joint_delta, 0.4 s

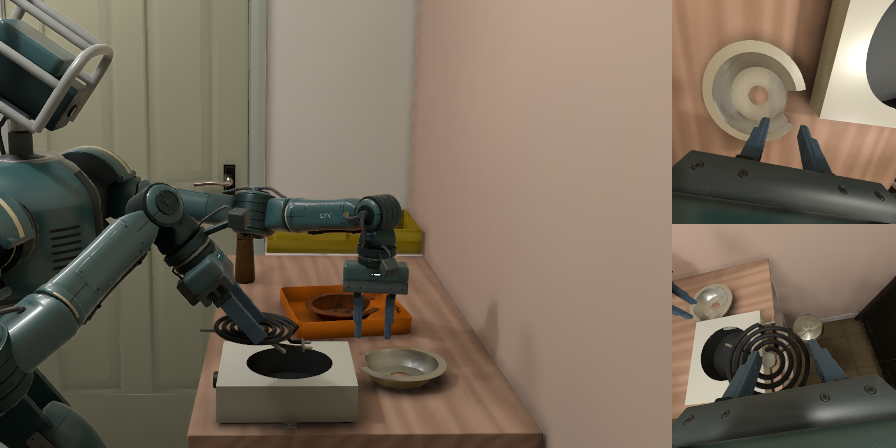R joints 65 56 -46 130 -118 91 47, 466 -202 946, 62 15 -77, 25 -97 1, 64. L joints 82 12 -68 51 -107 99 -48, 605 108 839, -1 -4 -100, -99 -11 1, 40. Torso joints 260. Base. Camera 710 -1285 1332, -12 97 -21, 99 13 3

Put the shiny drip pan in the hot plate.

R500501501500501499500490 L506429475387478470458500 B500500500
